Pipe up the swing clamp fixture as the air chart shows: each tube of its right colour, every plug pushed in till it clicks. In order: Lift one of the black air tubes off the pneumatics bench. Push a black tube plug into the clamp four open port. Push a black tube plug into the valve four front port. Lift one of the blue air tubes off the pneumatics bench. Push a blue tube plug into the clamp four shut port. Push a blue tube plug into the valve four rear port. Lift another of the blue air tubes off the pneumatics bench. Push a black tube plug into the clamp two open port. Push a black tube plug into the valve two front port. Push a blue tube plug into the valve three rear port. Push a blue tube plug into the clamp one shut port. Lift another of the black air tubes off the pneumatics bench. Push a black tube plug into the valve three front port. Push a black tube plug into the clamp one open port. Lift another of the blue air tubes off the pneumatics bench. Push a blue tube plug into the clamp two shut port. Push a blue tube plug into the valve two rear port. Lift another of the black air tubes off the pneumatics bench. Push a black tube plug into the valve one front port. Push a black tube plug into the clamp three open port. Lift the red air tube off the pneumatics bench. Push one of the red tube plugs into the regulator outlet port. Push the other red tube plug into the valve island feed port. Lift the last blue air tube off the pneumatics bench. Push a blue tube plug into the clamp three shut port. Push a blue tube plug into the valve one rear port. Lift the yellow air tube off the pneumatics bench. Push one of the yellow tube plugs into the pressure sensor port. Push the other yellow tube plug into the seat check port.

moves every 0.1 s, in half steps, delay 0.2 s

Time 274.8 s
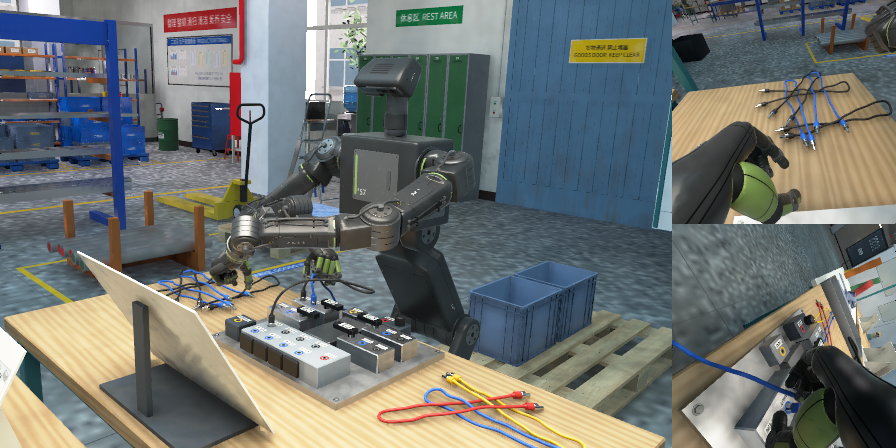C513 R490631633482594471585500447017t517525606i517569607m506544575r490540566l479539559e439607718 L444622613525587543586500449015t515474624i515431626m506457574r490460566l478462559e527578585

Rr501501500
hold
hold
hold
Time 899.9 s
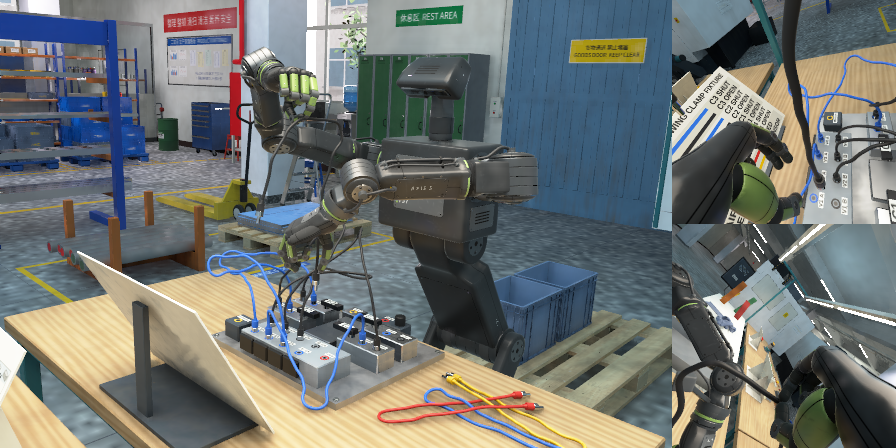C513 R485518546518579442555443439000t517534607i519549608m506545563r490543556l478542551e464534650 L489589546505596527598500481035t515478624i523428625m507428625r490460566l478461560e584542538

hold
hold
hold
hold
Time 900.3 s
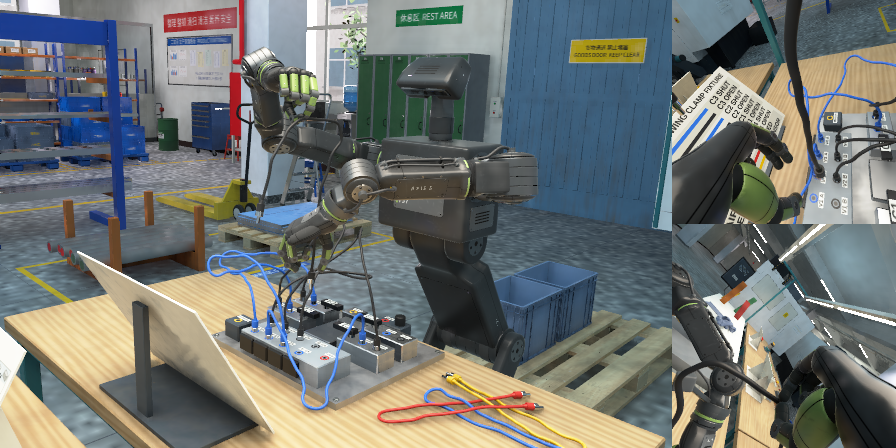C513 R485518546518579442555443439000t517534607i519549608m506545563r490543556l478542551e464534650 L489589546505596527598500481035t515478624i523428625m507428625r490460566l478461560e584542538

hold
hold
hold
hold
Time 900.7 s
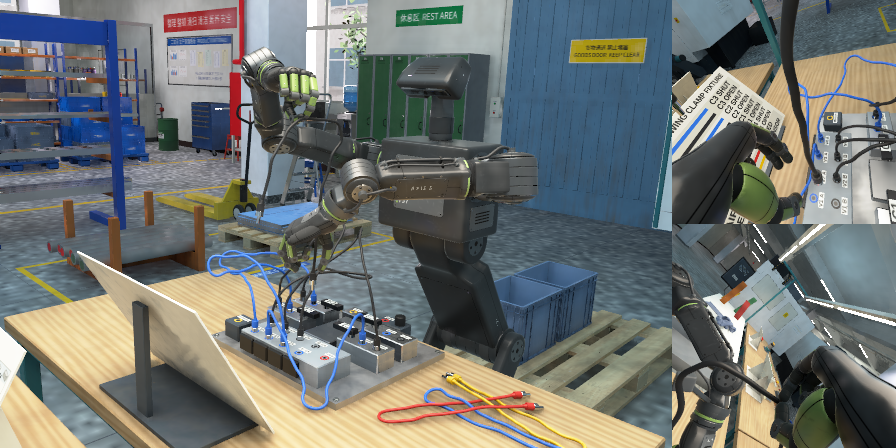C513 R485518546518579442555443439000t517534607i519549608m506545563r490543556l478542551e464534650 L489589546505596527598500481035t515478624i523428625m507428625r490460566l478461560e584542538

hold
hold
hold
hold
